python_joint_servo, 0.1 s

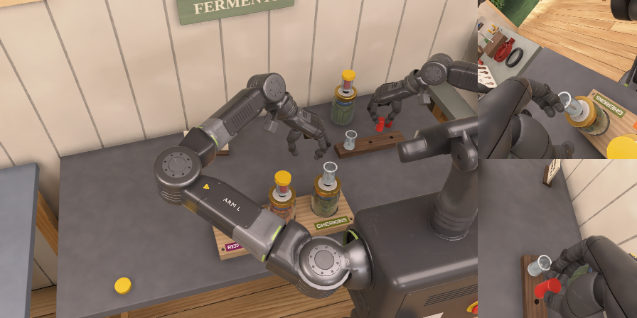R joints 101 50 -102 93 108 -49 -20, 527 -178 173, 0 0 -100, 54 84 0, 13, tips 15 32 124, 24 60 126, 6 60 125, -10 43 56, -22 42 51. L joints 107 45 -95 101 133 -74 -59, 392 112 254, -1 0 -100, 36 93 0, 41, tips 15 -20 124, 24 -76 125, 6 -77 124, -10 -40 66, -21 -39 59. Torso joints 305. Base. Camera -351 427 1134, 65 -12 -75, -23 -97 -5
right.servo_j([1.763, 0.868, -1.788, 1.618, 1.876, -0.852, -0.355])
right.gripper.move(0.013)
right.move_thumb(0.015, 0.032, 0.124)
right.move_index(0.024, 0.060, 0.126)
right.move_middle(0.006, 0.060, 0.125)
right.move_ring(-0.010, 0.043, 0.056)
right.move_little(-0.022, 0.042, 0.051)
left.servo_j([1.859, 0.789, -1.651, 1.758, 2.316, -1.285, -1.033])
left.gripper.move(0.041)
left.move_thumb(0.015, -0.020, 0.124)
left.move_index(0.024, -0.076, 0.125)
left.move_middle(0.006, -0.077, 0.124)
left.move_ring(-0.010, -0.040, 0.066)
left.move_little(-0.021, -0.039, 0.059)
torso.move(0.305)
base.move(0.000, 0.000, 0.000)

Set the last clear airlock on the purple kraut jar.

right.servo_j([1.761, 0.870, -1.787, 1.621, 1.881, -0.855, -0.356])
right.gripper.move(0.000)
right.move_thumb(0.018, 0.053, 0.117)
right.move_index(0.022, 0.048, 0.121)
right.move_middle(0.005, 0.052, 0.121)
right.move_little(-0.022, 0.041, 0.051)
left.servo_j([1.855, 0.644, -1.674, 1.682, 2.293, -1.194, -0.956])
left.gripper.move(0.046)
left.move_thumb(0.015, -0.016, 0.124)
left.move_index(0.024, -0.078, 0.125)
left.move_middle(0.006, -0.077, 0.125)
torso.move(0.306)
